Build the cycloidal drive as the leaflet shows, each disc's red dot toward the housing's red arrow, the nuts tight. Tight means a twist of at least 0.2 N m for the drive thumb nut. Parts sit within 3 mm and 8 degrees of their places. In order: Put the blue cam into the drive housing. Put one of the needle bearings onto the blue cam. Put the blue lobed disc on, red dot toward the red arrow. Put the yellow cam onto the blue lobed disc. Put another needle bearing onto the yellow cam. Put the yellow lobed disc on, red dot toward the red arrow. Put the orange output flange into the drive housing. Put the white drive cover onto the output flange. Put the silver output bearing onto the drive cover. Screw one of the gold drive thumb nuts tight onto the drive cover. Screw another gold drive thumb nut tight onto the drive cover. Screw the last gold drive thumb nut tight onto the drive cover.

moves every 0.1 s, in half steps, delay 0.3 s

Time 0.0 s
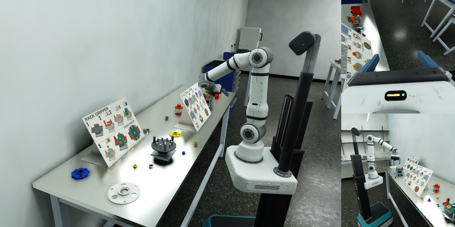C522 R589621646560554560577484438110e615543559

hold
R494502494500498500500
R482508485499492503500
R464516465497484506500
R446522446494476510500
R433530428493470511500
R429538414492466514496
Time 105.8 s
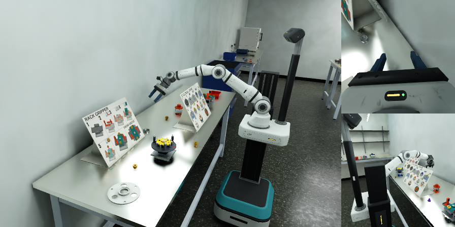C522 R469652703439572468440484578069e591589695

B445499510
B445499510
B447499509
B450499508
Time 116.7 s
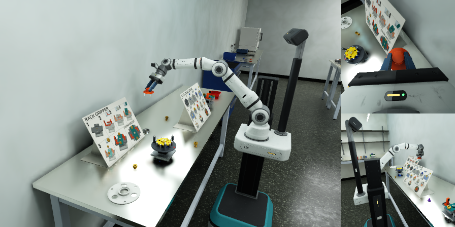C522 R463620650446572457437500578033e582575644

B551499497
B548499497
B546499498
B543499499
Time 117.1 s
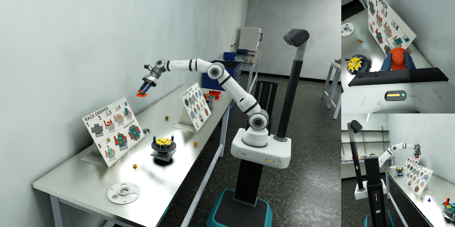C522 R453620632445572457438500579033e572575624

B539499500
B536499500
B533499500
B529499501
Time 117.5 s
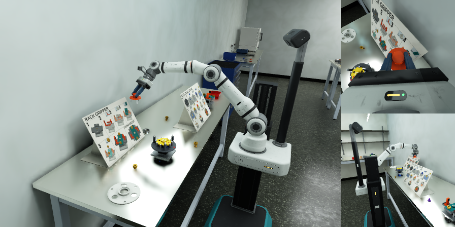C522 R445620616445572458439500579033e564575606

B525499501
B522499501
B518499501
B514499501
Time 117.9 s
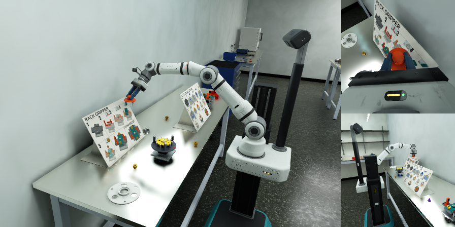C522 R439620604445572458440500580033e558575594

B509499500
B505499500
hold
hold
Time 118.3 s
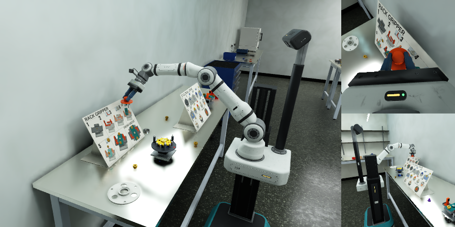C522 R436620597445572458440500580033e555575587

hold
R504498491498500502500 B500500500
R509500480497502505500
R518500466493504505500
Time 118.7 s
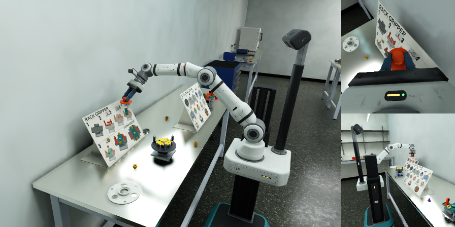C522 R435620596445572458440500580033e554575586

R528500454491506508500
R539504448492508510500
R551510446491510508500
R562520452493514505500
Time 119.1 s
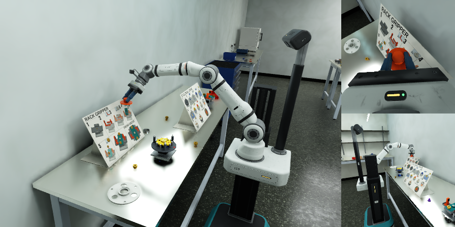C522 R437621592442569457441500581033e558571584

R572528459496516503500
R583536463498518500500
R592542467500520498500
R599550476501520496500
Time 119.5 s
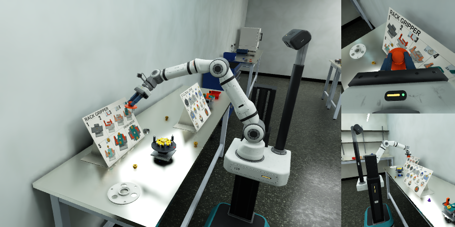C522 R447623581435563458448502585033e570559576

R604554479503518491500
R605556485504518489500
R604556489506516489500
R594560491506514491500
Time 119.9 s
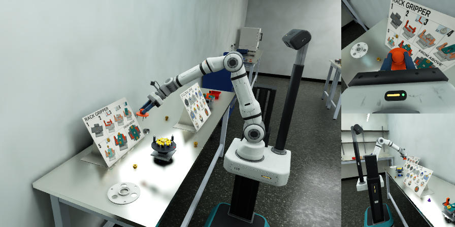C522 R466632574429563468461502592033e586550569

R578564494506512491500
R552566497504508491500
R528564499
R512550500
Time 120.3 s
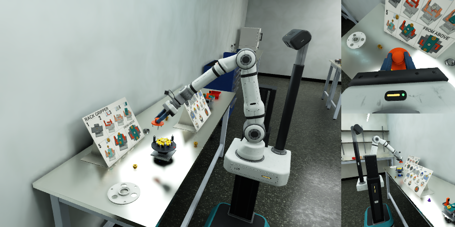C522 R488644571430569479472501596033e599546565

R504532501
R502514500
R500504500
hold
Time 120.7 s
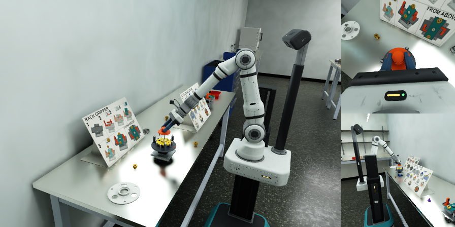C522 R496657571432572483476500597033e597546565

hold
R499510496
R499522494
R499526494
